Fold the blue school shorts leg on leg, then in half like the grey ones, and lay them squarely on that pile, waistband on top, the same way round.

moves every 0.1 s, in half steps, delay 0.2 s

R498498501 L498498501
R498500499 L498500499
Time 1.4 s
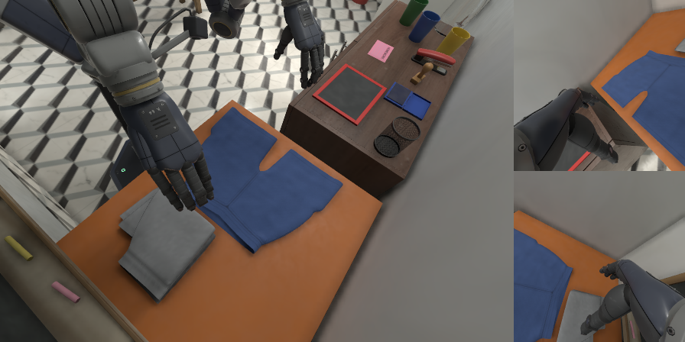C561 R482589298500600500559500420096t515488623i521606624m504606625r487607622l472604602e434592361 L535598379500600500441500581096t515512623i521394624m504394625r487393622l472396602e491605440

R501504498t500501500i500499500m500499500r500499500 L499502496t500499500i500501500m500501500r500501500
R503510497500498500500t500504501i500498501l500499501 L504508489500498500500t500497501i500502501r500502500l500501501
R507516496t500510503i500495502m500497501r500497500l500498501 L510512482t500490503i500505502m500503501r500503500l500502501
R512522493500496500500t500502501i500498501m500497500 L516518476500496500500t500498501i500502501m500503500
R515528492500496500500m500499500r500499500l500501500 L520522470t500499500m500501500l500499500
R520534489501496498500t500499500i500499500m500496500r500497500l500499501 L522528463499494498500t500501500i500501500m500499500r500503500l500502501
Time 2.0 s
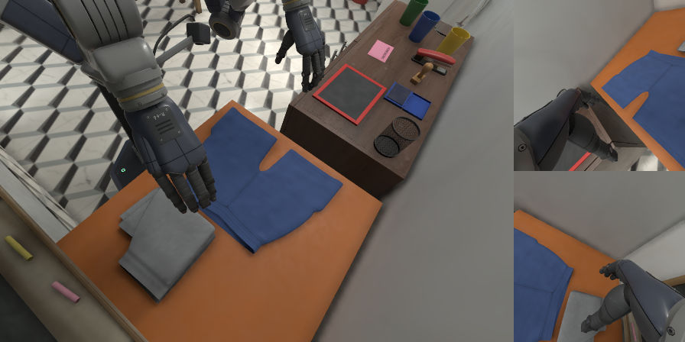C561 R484592297499600500561501421093t515495625i521601626m504604626r488604622l472602603e433593361 L538601375499600500439499579093t515506625i521399626m504396626r488396622l472398603e491605438

R524540489501494498500t500505501i500499500m501500500r500495500l500496502 L526532458499494498500t500490502i500503501m500501500r500505500l500504502
R527544487498492499500t500517503i500493502m500497501 L529536452500494500500t500496500i500501500m500504500r500504500l500502501
R529548488498492499500t500503500i500496500m500496500r500496500 L534538450500492500500i500503500m500505500r500504500l500502501
R531552487501494498500i500497500r500495500l500496502 L537540447499492498500t500501499i500504500m500504500r500505500l500502501e529492488
R532554485501492498500t500494498i500498499m500497499r500495500l500496502 L539544443499492498500t500498500i500504499m500505500r500505500l500503501
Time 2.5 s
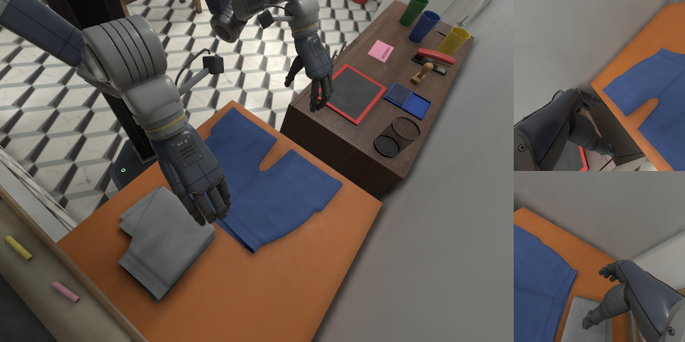C561 R492603294499600500566500425081t515503626i521597627m504600626r488599622l472599605e430596359 L546610363499600500435499576086t515502625i521403627m504400626r488401622l472403606e495605434

R534554483500492500500t500504499i500498498m500496500r500495500l501495502 L539544441498492499500t500496500i500502498r500505500l500504502
R532556483498492499500m500495500r500495500l501498501 L540546439498490499500t500496500m500505500r500505500
R534556483499492498500t500506499m500490500r500495500l500494502 L540546439499490498500i500505499m500510500r500505500l500505502
R534556483501492498500t500502500i500495499m500495500r500495500l500494502e507494490 L539544441501492498500t500497500i500503500m500505500r500505500
R534552485501492498500t500503500i500497500m500495500r500495500l500493502 L539542443500492500500t500492500i500504500m500505500r500505500l500506501
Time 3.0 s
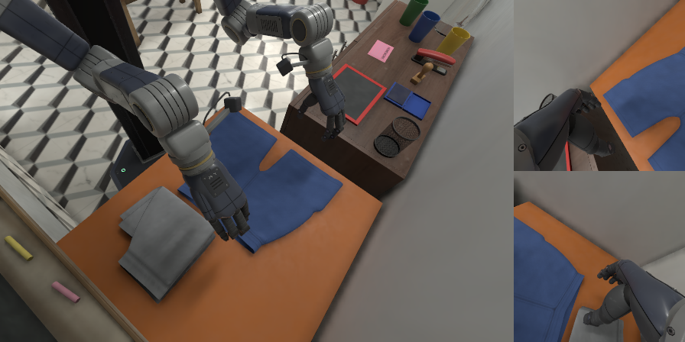C561 R501618290499600500571500429075t515503625i521591626m504594626r488591622l472594607e429597356 L556622349499600500430499571077t515498625i521408626m504406626r488408622l472408608e504602428

R531550487498492499500t500504500i500496500m500495500r500495500l500495500 L538540445498492499500t500496500i500503500m500505500r500505500
R529548486498492499500t500508500i500497500r500495500l500495500 L535538448499492498500t500492500i500503500r500505500l500503500e531480466
R527544487499494498500t500503500i500496500m500495500r500495500l500496500 L531536453499492498500t500497500i500503500m500505500r500505500l500503500e530480465
R522538488501494498500t500503500i500496500m500495500r500495500l500497500 L527532458498494499500i500504500m500505500r500505500l500504500
R519534491500494500500t500503500i500496500m500495500r500496500l500497500 L524526463498494499500t500497500m500505500r500505500l500504500
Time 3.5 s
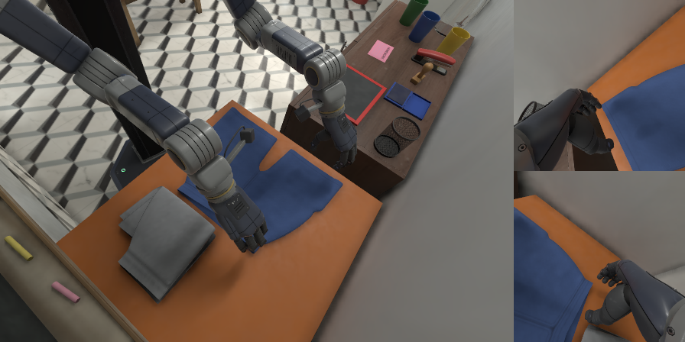C561 R510632286500600500576500435061t515510625i521586626m504585626r488584622l472584609e432594352 L567634334500600501425499566061t515491625i521414626m504415626r488416621l473415609e514597419

R517528493i500496500m500495500r500497500 L520520469499494498500i500504500m500505500
R512522493499498498500i500496500r500498500l500498500 L516518474i500504500m500504500l500502500
R509514497499498498500t500503500i500495500l500499500 L510512482498498499500t500497500i500504500
R505508497500498500500t500505499i500497499m500498499 L505506489t500496500i500503500
R501504498t501515498i500493499m500495499 L501502496500498500500t500491499i500504499m500503499
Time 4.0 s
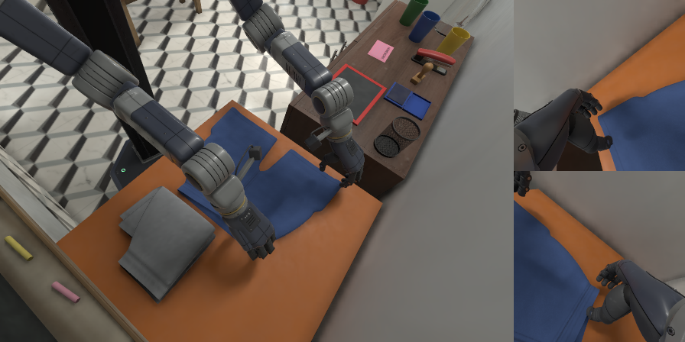C561 R515641283500600500578500437051t515513625i521580626m504578626r488579622l472580609e434592348 L573641324500600500422500563051t515487625i521420626m504422626r488422622l473420610e517594411

Rt500501500i500499500m500499500 Lt500499500i500501500m500500499
Ri500501500m500501500 Lt500501500m500499500
R498498501 Lt500503500
hold
L498498499
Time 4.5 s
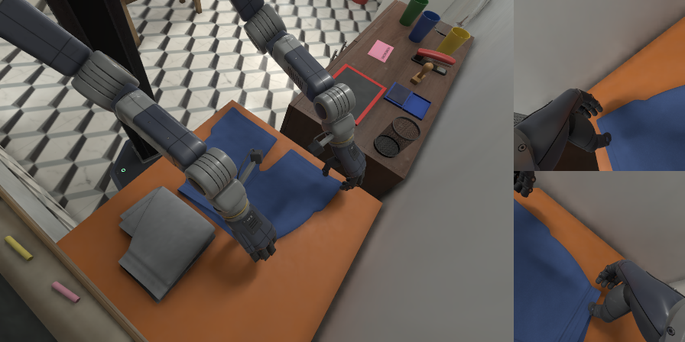C561 R516642283500600500578500438044t515518625i521577625m504577625r488578622l472580609e434592348 L574641323500600500421500562046t515483625i521423626m504423625r488422622l473420610e518593410

hold
R496496501
L498498501
hold
hold
hold
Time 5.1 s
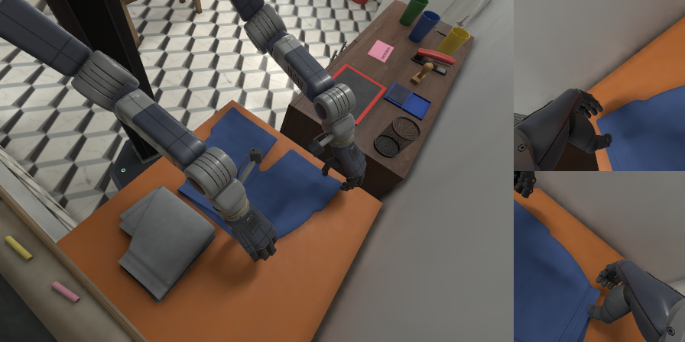C561 R516641283500600500578500438046t515516625i521577625m504577625r488578622l472580609e434592348 L574642323500600500421500562047t515484624i521422626m504422625r488422622l473420610e518593410

R498502501 L498500501
R498504501 L498504499
R498508501 L498508499
R498512501 L498512499
R498518501 L498516501
R498520499 L498518499
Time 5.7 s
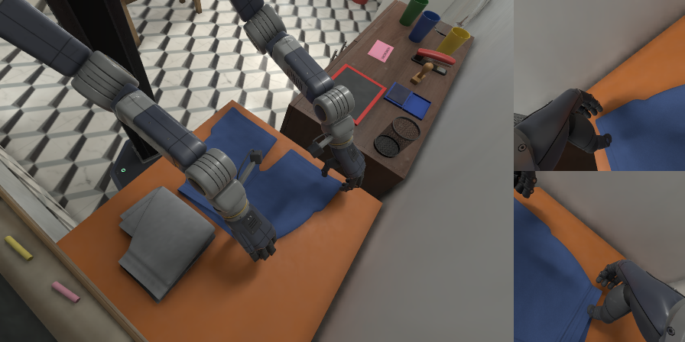C561 R516644283500600500578500438046t515516625i521577625m504577625r488578622l472580609e434592348 L574644323500600500421500562047t515484624i521422626m504422625r488422622l473420610e517593410

R498520501 L500520500
R498518501 L500520500
R498518501 L498516499
R500516500 L498514499
R500510500 L498510499
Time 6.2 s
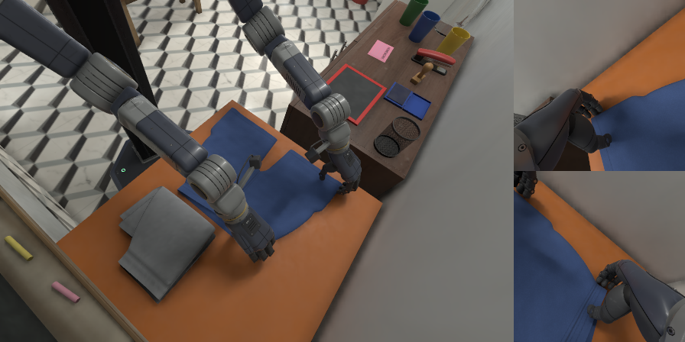C561 R516649283500600500578500438046t515516625i521577625m504577625r488578622l472580609e434593347 L575649323500600500421500562047t515484624i521422626m504422625r488422622l473420610e516594409

R498504501
L498500501
Lt500499500
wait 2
R498502501t501505499i500499500r500494500l500495500 L498502501t500495500i500503500m500501500r500507500l500506500
R495504503t501516497i500493499m500497499 L495502503t501485498i500509499m500504499
R493504504t503530492i500485497m500493498 L494502505t502470493i500516497m500508498
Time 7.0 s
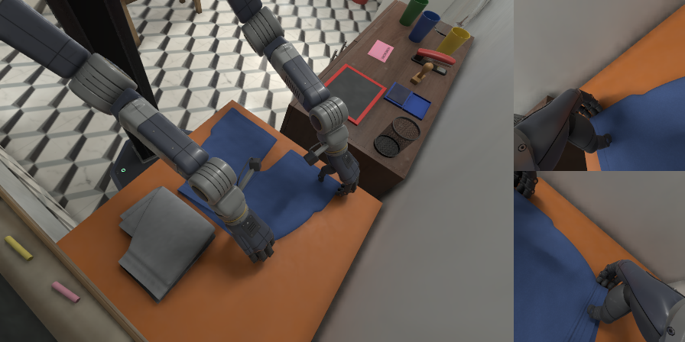C561 R516650283500600500578500438046t515516625i521577625m504577625r488578622l472580609e434593346 L575651323500600500421500562047t515484624i521422626m504422625r488422622l473420610e516594408

Rt504540485i500479495m500488497r500497500l500497500 L494504505t504459485i500522494m500513497r500504500l500504500
R495502503t503532487i500482496m500488498r500496500l500496500 L495502503t503470488i500517495m500512498r500505500l500505500
R495498503t501516494m500491499r500494500l500493500 L495498503t501490496i500509498r500507500l500507500
R493496504t500506499i499490498m500494500r500493500l500493500 L493498504t500501502i500505500m500504501r500507500l500507500
R493498504t499501501i499492499m500496500r500493500l500493500 L493498504t499504503i500504500m500501501r500506500l500506500
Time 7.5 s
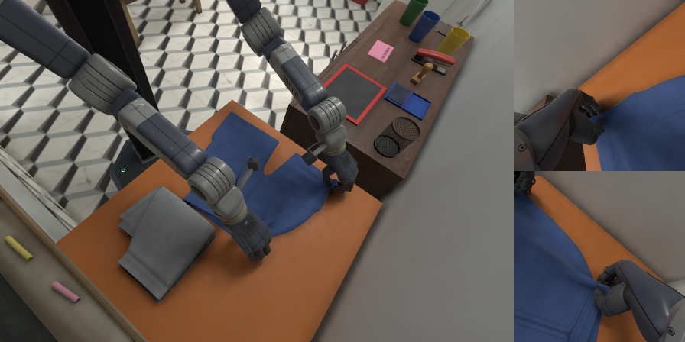C561 R516651284500600500578500438003t518548617i521564623m504566623r488570622l472572609e433594347 L574651324500600500421500562000t517452617i521439623m504436623r488431622l472429610e515595409

R493500502t499496502i500494499m500497500r500495500l500495500 L493498504t499507504i500501500m500499501r500502500l500502500
R493500502t499495503i500495500r500496500 L494500505t499512505i500497501m500498501r500499500l500499500
R493500504t499493503i500497500m500499501r500499500l500499500 L494500505t499515505i500495502r500496500l500497500
R494500505t498487504i500501501r500502500l500502500 Lt499510503m500498501r499500500l500500499
R494500505t499496502i500500499m500501501r500498500l501498500 L494502505t499510503i500499501m500501501r499500500l500500499
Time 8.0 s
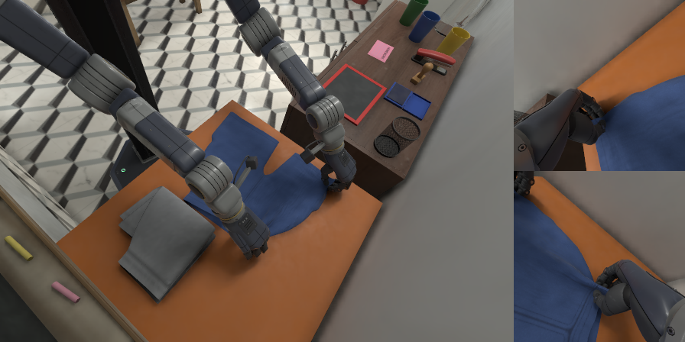C561 R515651285500600500578500438005t517542620i521562624m504563624r488562622l472564609e432595348 L573651324500600500421500562007t516460621i521439624m504436624r488437622l472435610e514596410

R494500505t500506499i500496499m500498500 L493502504t499505502i500503500m500503501r500503500l500502500
R494502505t502519493i500490497m500496498 L492502506t500498500i500504499m500501500r501505500l500504500
R494502505t503527487i499485495m500492497l500499500 Lt499500501i500504500m500503500r501503500l500503500
R495500503t504528485i499483494m500491497r500499500l500498500 L494504505t500497499i500503499m500502499r500506500l500506500
R493500502t504527485i499483493m500491497 L493504504t501488496i499507498m500505499
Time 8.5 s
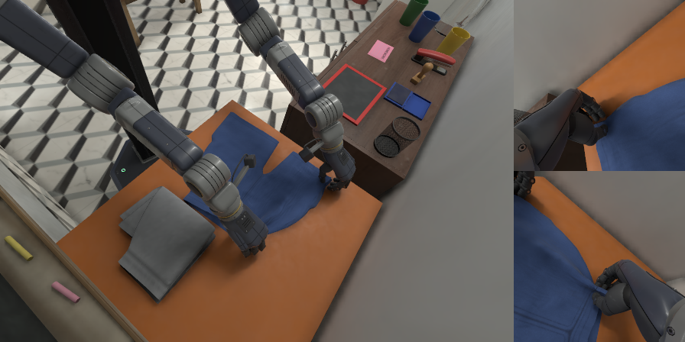C561 R514651286500600500578500438004t516543621i521560624m504562624r488560622l473562609e431595349 L572651325500600500421500562011t516464623i521439625m504437625r488439622l472437609e514597411

R493500502t504528484i499481492r500498500 L493504504t499501501i500502500m500502500r500503500e503498505
R493500502t504529483i499480492m501490496r500497500l500498500 L495502503t501490497i500506498m500503499r500502500l501502500
R495500503 Lt503478490i499514495m500507497
Lt504470483i499519492m500511495r500502500l500502500
Ri501479492l500499500 Lt503473486i499517493m500508497r500502500
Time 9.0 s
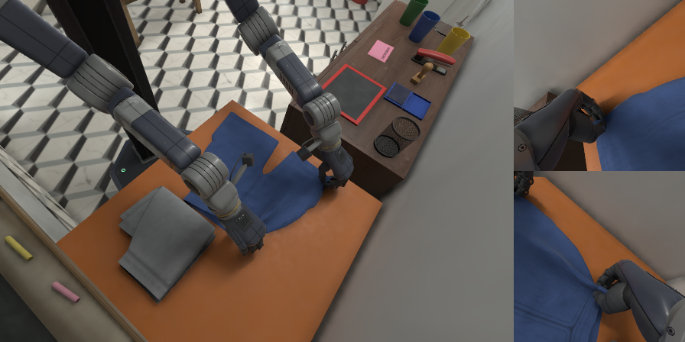C561 R513651287500600500578500438001t515545621i519561624m504561624r488558622l473559609e430596350 L571651326500600500421500562000t516457622i521443624m504441624r488444622l473442609e514597412

Rm500490496 L498502501t503472484i498519492m501507497r500502500l500502500
Rt505529483m500489496r500499500 Lt504472483i496520491m501506498r500502500l500502500
Rr500498500l500499500 Lt505471482i499522490m501507497r500502500l500502500
Rt505530482i501478491
Rm501489495 Lm500508497l500501500
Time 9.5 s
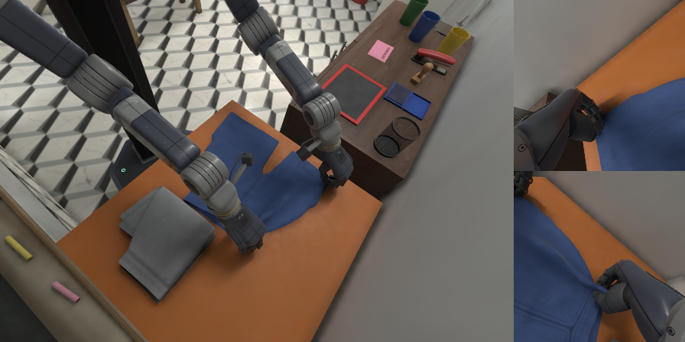C561 R513651287500600500578500438001t515545621i519561625m504560625r488557622l473558609e430596350 L571651326500600500421500562000t516454621i522443625m504445623r488447622l472445609e514597412

Rl500499500 Lr500501500
Rm501488495r500499499 Li498523490
Rt503531482i492481492
Lt505470482l500501500
Rr500499500 Lm501509496r500501500
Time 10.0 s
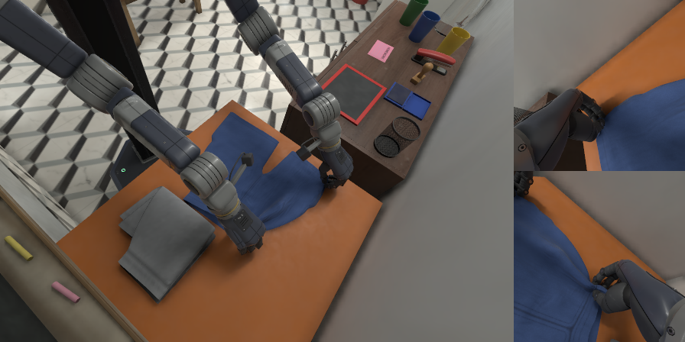C561 R512651287500600500578500438000t517545621i528558625m505561625r488555621l472557609e430596350 L571651326500600500421500562000t516454621i523444625m504446623r488448622l472446609e514597412

R498502499i493480491m500487494l500499500
Ri494479491 Ll501501500
Rr500499500 Li496522489
Ri499477490
hold
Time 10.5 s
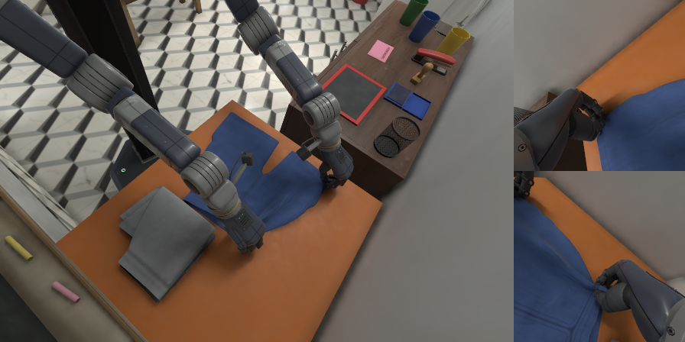C561 R513651287500600500578500438000t515546621i523560625m503561625r488555622l472556609e430596350 L571651326500600500421500562000t516453621i524444625m504446624r488449622l472447609e514597412

Li498523489r500501500
hold
Rt508530482
L497500503
R496500499 L497498503
R496496501 L495492503
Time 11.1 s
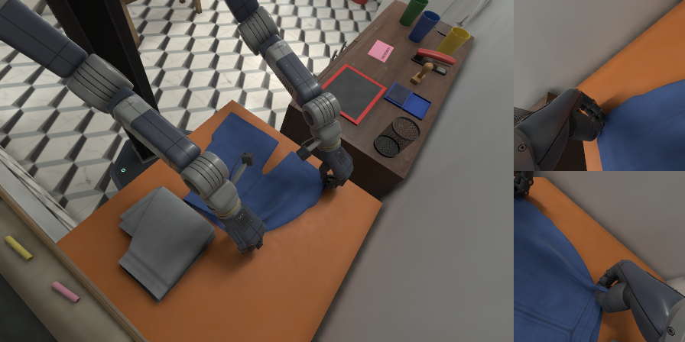C561 R513651287500600500578500438000t512546621i517560625m503561625r488554622l472556609e430596350 L571651326500600500421500562000t515453621i521444625m504446623r488450622l473448609e514597412

R496492501 L495484503
R495486503 L493476502
R495482503 L491472503
R495482503 L491468503
R495480503 L491468503
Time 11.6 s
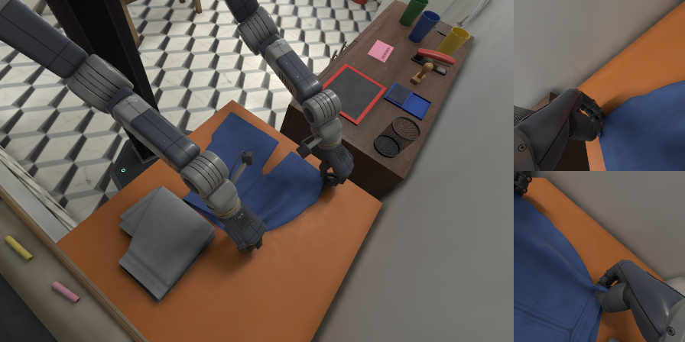C561 R512649287500600500578500438000t512546621i517561625m503561625r488554622l472556609e429597350 L570647327500600500421500562000t515453621i521444625m504446623r488450622l473448609e513597414

R494482505 L491468503
R495482503 L491470503
R495486503 L493474504
R496486501e506496506 L493478504
R496490501 L493482502
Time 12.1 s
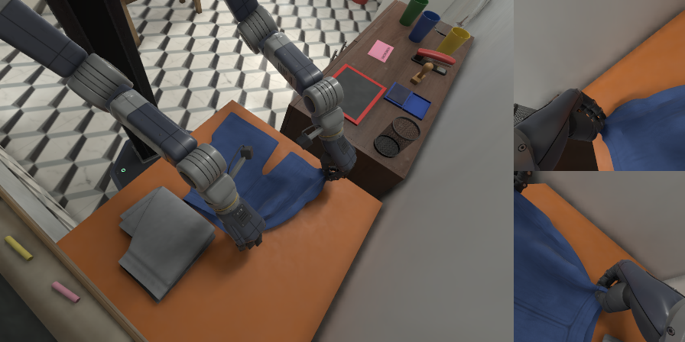C561 R511644288500600500578500438000t512546621i517561625m503561625r488554622l472556609e429597351 L568639327500600500421500562000t515453621i521444625m504446623r488450622l473448609e513597415

R498492501 L496486501
hold
hold
hold
hold
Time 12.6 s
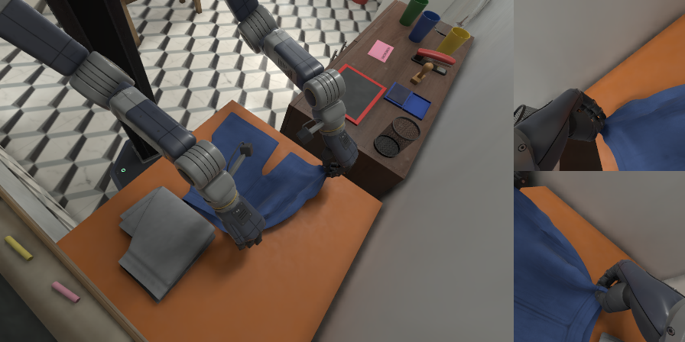C561 R511643288500600500578500438000t512546621i517561625m503561625r488554622l472556609e430596352 L567637328500600500421500562000t515453621i521444625m504446623r488450622l473448609e514597415

hold
L496496501
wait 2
R495494503 L495490503
R494492505 L492484506
R493490504 L489478507
R493490504 L488476507
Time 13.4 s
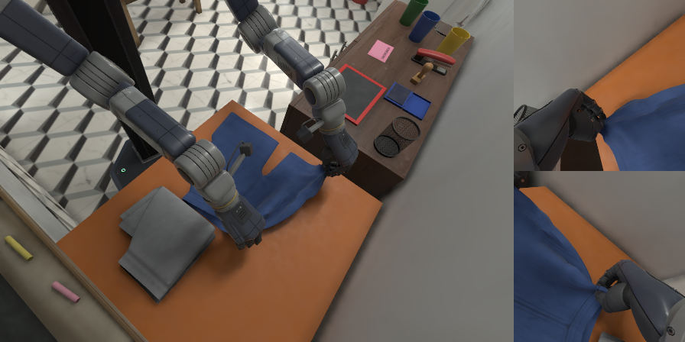C561 R511642288500600500578500438000t512546621i517561625m503561625r488554622l472556609e429597353 L566635328500600500421500562000t515453621i521444625m504446623r488450622l473448609e513597415

R493488504499500498500 L487474509498500499500
R492488506 L486474510
R490488505 L484474512499500498500e500500513
R490488505499500498500 L481472513499500498500
R488486507497500497500 L479470514496500499500
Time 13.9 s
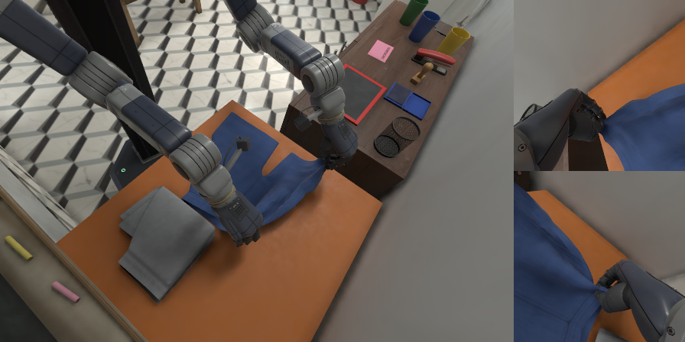C561 R509640289501600499578499438000t512546621i517561625m503561625r488554622l472556609e428598354 L563628331501600499421501562000t515453621i521444625m504446623r488450622l473448609e513598418

R487486509497500497500 L478470516496500499500
R487486509497500495500 L476470518496500499500
R485486508497500495500 L473470521494500498500
R483488509495500494500 L470472522494500498500
R484488512495500494500 L468472524494500498500
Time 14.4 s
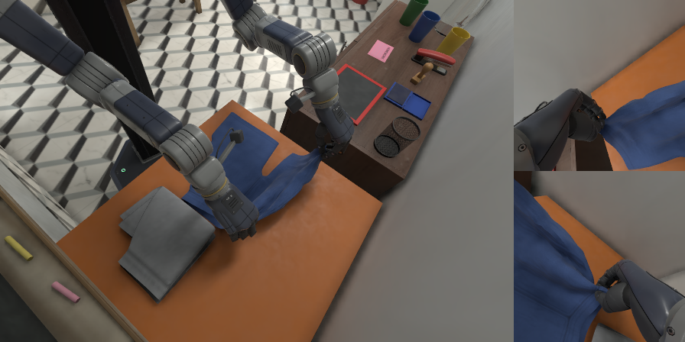C561 R507636291505600497578494438000t512546621i517561625m503561625r488554622l472556609e424601356 L558621335502600495421505561000t515453621i521444625m504446623r488450622l473448609e508600422

R481490513494500494500 L463474526492502498500
R481490513494500492500 L460478529493502496500
R479490513494500492500 L459480531491500495500
R479490514494500492500 L456482533490500497500
R477492514492500491500 L454486534490502497500e418524508
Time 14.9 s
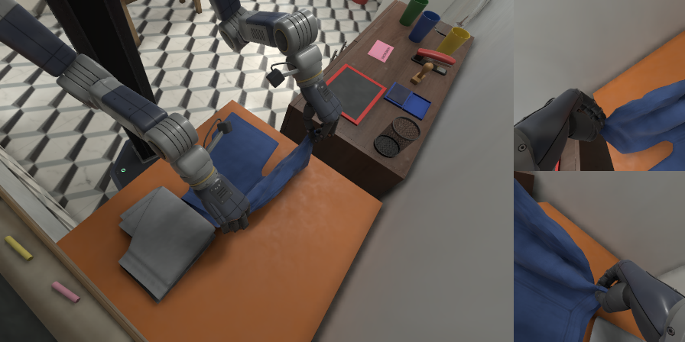C561 R502633294511599491578486438000t512546621i517561625m503561625r488554622l472556609e415605359 L548614342505599487422512561000t515453621i521444625m504446623r488450622l473448609e496606426

R476494516493500489500 L453490536490502497500e397524495
R477496514493500489500 L453494536489500496500
R479498514494500492500 L453494531489500495500
R479500514492500491500 L453496531489502495500e336486414
R476500516493500489500 L449504537490502497500e346462421
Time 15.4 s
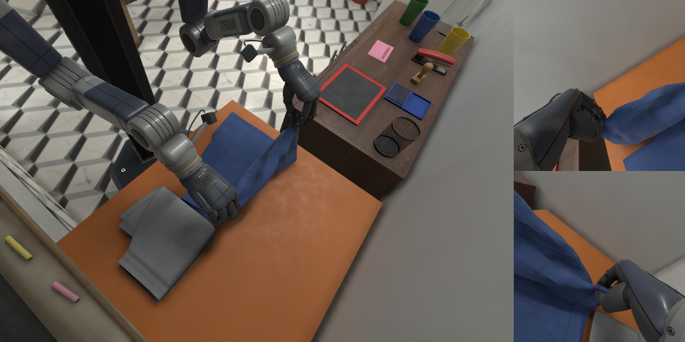C561 R497632298519597485576475440000t512546621i517561625m503561625r488554622l472556609e403609360 L536612351509597477423521560000t515453621i521444625m504446623r488450622l473448609e462612418

R476502518493500489500 L446512540490502497500e363448443
R476502518492500491500 L448514540491502495500e382442462
R478506516492500491500 L450518539491502495500e401440480
R479506514492500491500 L452520540491502495500e416440493
R479508514494500492500 L455524538492502498500e429440487
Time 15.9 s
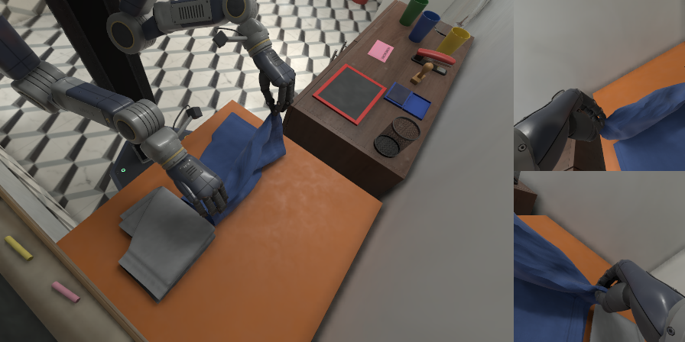C561 R491633302528593478573464442000t512546621i517561625m503561625r488554622l472556609e388612359 L523614360512594467425530559000t515453621i521444625m504446623r488450622l473448609e426598404

R481508515494498492500 L456526535492502498500e442438470
R481510513494500492500 L459528531493502496500e456442466
R483510514495500494500 L461530530493502496500e466454481
R483510514495500494500 L466530529494502498500e476466489
R485512514495500494500 L468530528494502498500e483474493
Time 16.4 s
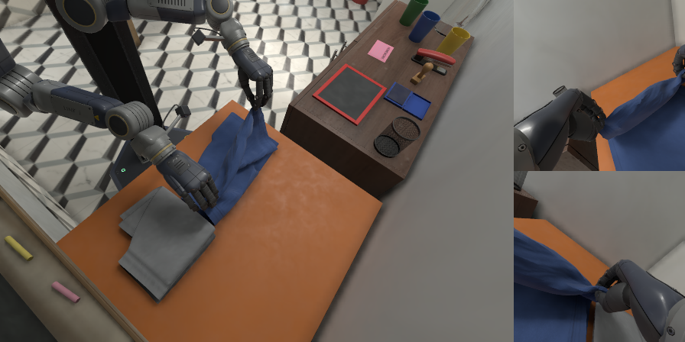C561 R486636305535590473570456444000t512546621i517561625m503561625r487554622l472556609e375612354 L511622370515590460427538557000t515453621i521444625m504446623r488450622l473448609e411582398

R486512512497500495500 L471530525494502498500e484482499
R487512509497500497500 L472530523e488486505
R489510509497500497500 L477528520496500499500e493490504
R489512509 L480528517e499494489
R489512507499500498500 L483528514498502499500e502498486
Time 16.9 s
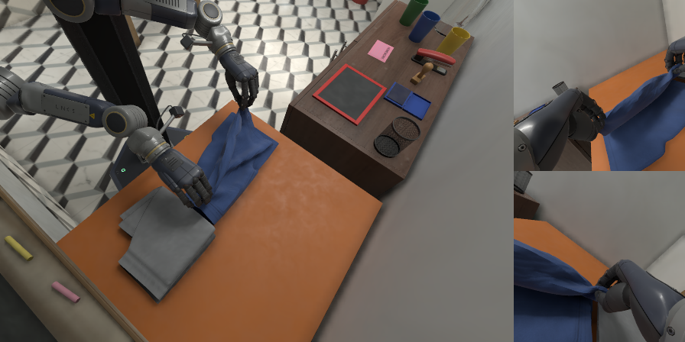C561 R483639308539587470569451446000t512546621i517561625m503561625r487554622l472556609e368610351 L504630375516588456428541556000t515453621i521444625m504446623r488450622l473448609e408577398

R493510504 L486528512e502500492
R494508505498500499500 L488524511498500499500
R494508506 L488522511
R494508505 L491520510
R495508503 L493518508
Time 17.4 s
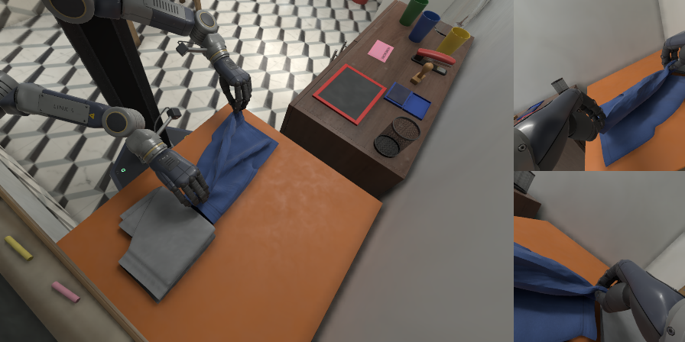C561 R481641309539587469568450446000t512546621i517561625m503561625r487554622l472556609e365609350 L500637378516588455429542556000t515453621i521444625m504446623r488450622l473448609e408577396

L496512505
hold
hold
R499498502
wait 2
L500496500
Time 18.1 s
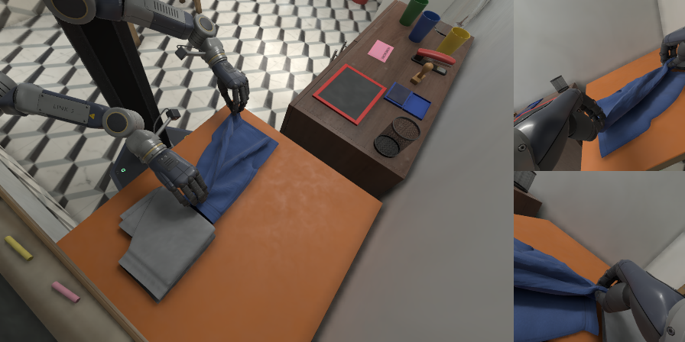C561 R481643309539587469568450446000t512546621i517561625m503561625r487554622l472556609e365609350 L499640378516588455429542556000t515453621i521444625m504446623r488450622l473448609e409578396

R500498500 L502492501
R502494499 L502488499
R502492499 L505482497
R503490497 L508476494
R505488497 L511472493502500501500
R507486496501500502500 L516466490
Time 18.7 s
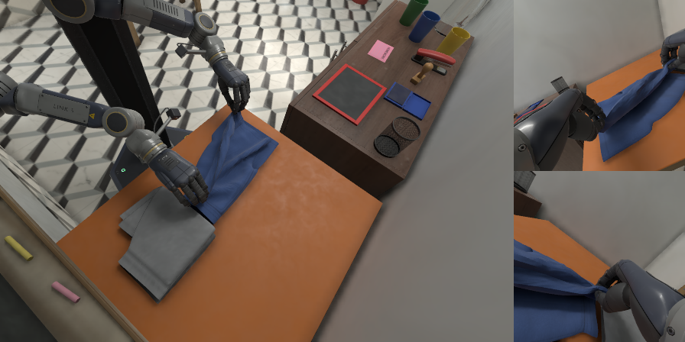C561 R481642309539587469568450446000t512546621i517561625m503561625r487554622l472556609e365609350 L501636378516588455429542556000t515453621i521444625m504446623r488450622l473448609e408577397

R507486496503500503500 L519460487502500501500
R510484495503500503500 L522456482504500501500e505504491
R512482493503500503500 L525452479505498504500
R513482491503500505500 L530450476507498504500
R516482490503500505500 L535448473507500504500
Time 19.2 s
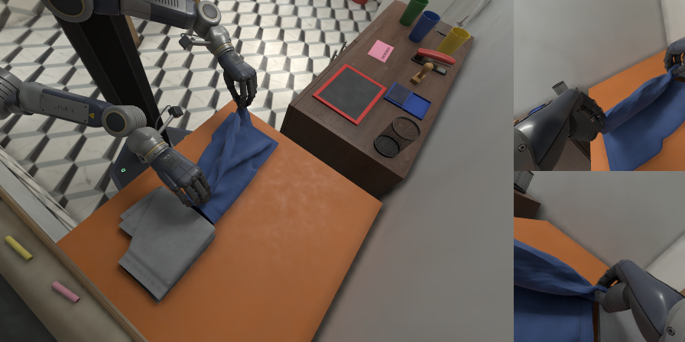C561 R484638307537588471569453445000t512546621i517561625m503561625r487554622l472556609e370611352 L506626373515589458428539557000t515453621i521444625m504446623r488450622l473448609e409578395

R516482490505502506500 L539448470506500502500e533536489
R516482490505500506500 L541448469508498502500e543542484
R517484491504500507500 L542452467507498504500e554554489
R517486491505500506500 L542456465507498504500e568562498
R517486491505500506500 L544460465505498504500e577564503
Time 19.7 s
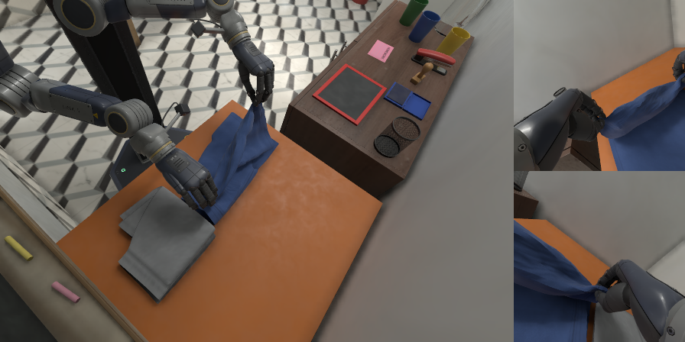C561 R488634305532591475572459444000t512546621i517561625m503561625r487554622l472556609e380612356 L516613365512593464426532559000t515453621i521444625m504446623r488450622l473448609e419589393

R516488490503500505500 L544464467504498501500e589568523
R514490490503500503500 L539472468504500501500e599570551
R513492491 L537478469e609564569
R511492493501500502500 L534482473502500501500t506470482e611552576
R508496494 L526490477e606536578
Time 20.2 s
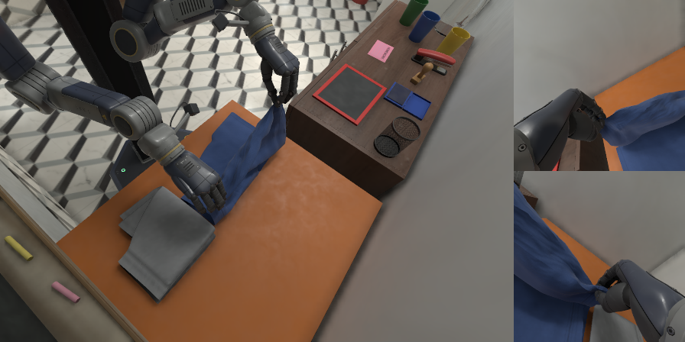C561 R492631302528593478573464442000t512546621i517561625m503561625r487554622l472556609e390612359 L527604356510595470424527560000t515453621i521444626m504446623r488450622l473448609e445607403

R508496494e520496510 L519500485501500502500e596520588
R506496495 L515498486499500502500e594506583
R502498499 L512492487e570500553
R501500498 L507490490e539498522
L503496497e514500509
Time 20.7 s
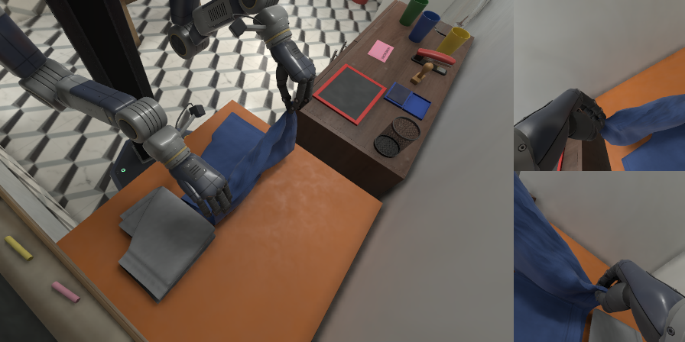C561 R495630300527594479574466442000t512546621i517561625m503561625r487554622l472556609e394611361 L534602351509595471424525560000t515453621i521443626m504446624r488450622l473448609e470612423

L498498499499500498500e501500502
Le498502501
hold
hold
hold
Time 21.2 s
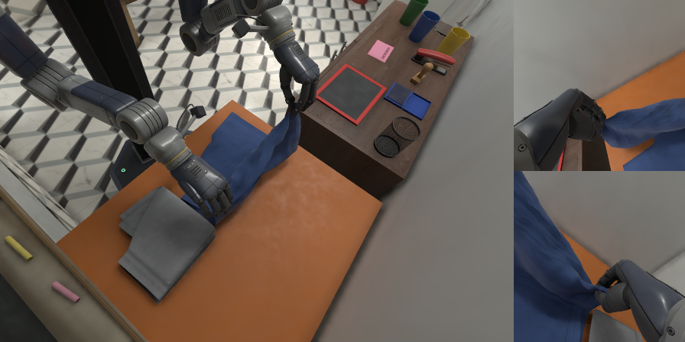C561 R495630300527594479574465442000t512546621i517561625m503561625r487554622l472556609e395611361 L535602350510595471424526560000t515453621i521443626m504446624r488450622l473448609e472612424

hold
R498498501
hold
hold
hold
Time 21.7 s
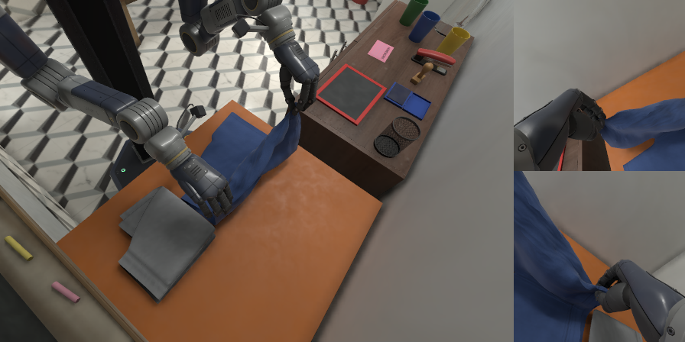C561 R495630300527594479574465442000t512546621i517561625m503561625r487554622l472556609e395611361 L535602350510595471424526560000t515453621i521443626m504446624r488450622l473448609e471612424

L498504501
R498500501 L499508502
R496502501 L499510502
R496502501 L497512503
R496502501 L496516505
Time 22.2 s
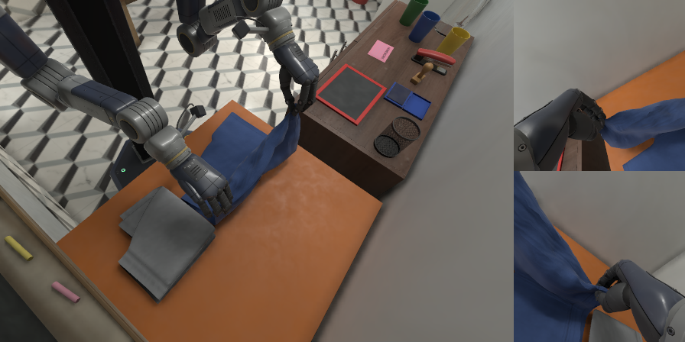C561 R495630300527594479574465442000t512546621i517561625m503561625r487554622l472556609e394611361 L535604350510595471424526560000t515453621i521443626m504446624r488450622l473448609e468612422

R495502503 L496516505
R495502503499500498500 L496516505e460494475
R495500503 L496518507
R493502504 L493518508
R493502504 L491518510
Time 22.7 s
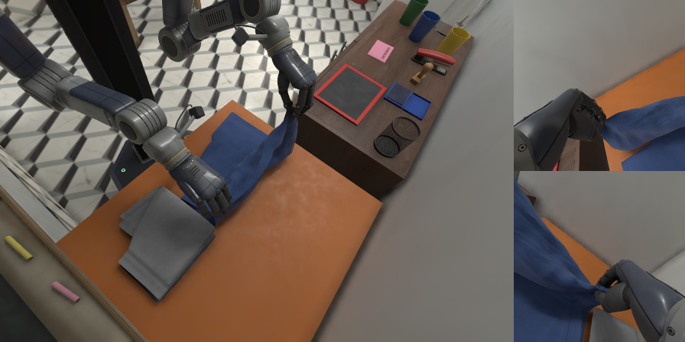C561 R494631300528593478573464442000t512546621i517561625m503561625r487554622l472556609e392611360 L535608351510595471424526560000t515453621i521443626m504446624r488450622l473448609e455611413

R490502505499500498500 L486518510
R490502505 L483516516
R488502507 L477516520
R489502509498500499500 L475516521
R488504511 L475516521
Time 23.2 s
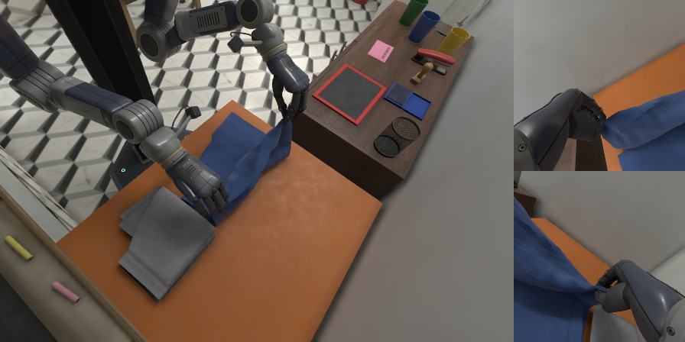C561 R492632301529593478573463442000t512546621i517561625m503561625r487554622l472556609e388612359 L532613354510595471424526560000t515453621i521443626m504446624r488450622l473448609e442606406

R486504510499500498500 L472516523e450472478
R486506510499500498500 L470514524502500501500e447468482
R486506510497500497500 L467512525e449466489
R486506510497500497500 L466512527502500499500
R486508510497500495500 L466514527502498499500
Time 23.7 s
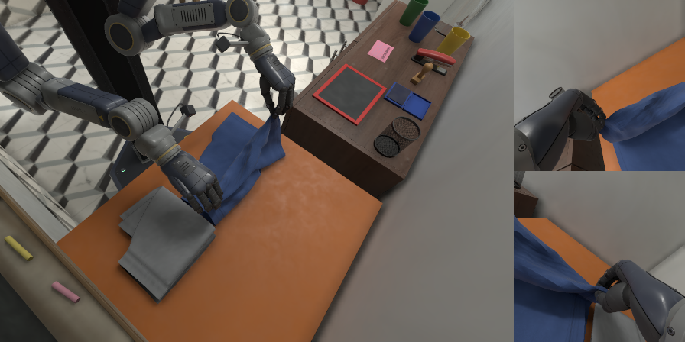C561 R489634304531592476572461443000t512546621i517561625m503561625r487554622l472556609e381612357 L524618361510595471424526560000t515453621i521443626m504446624r488450622l473448609e427598401

R488508511 L467516525
R486510510497500497500 L467518525502500499500
R486510510497500497500 L469520526e459460491
R488510513 L469522526e461456476
R488512511499500498500 L471524525501498498500e470456474
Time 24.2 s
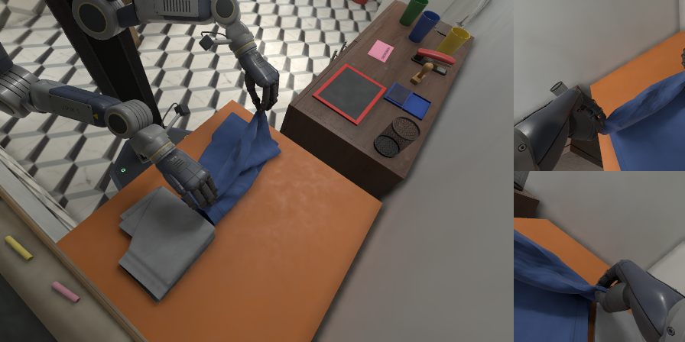C561 R486636306534590473571457444000t512546621i517561625m503561625r487554622l472556609e374611353 L515623368511596473424526560000t515453621i521443626m504446624r488450622l473448609e415587401

R489512509 L472526523e474462488
R489512507499500498500 L475528521502500499500e480468490
R491510510 L475528520e486472485
R491512510498500499500 L478528518e486478491
R491512508498500499500 L480526517502498499500e487482502
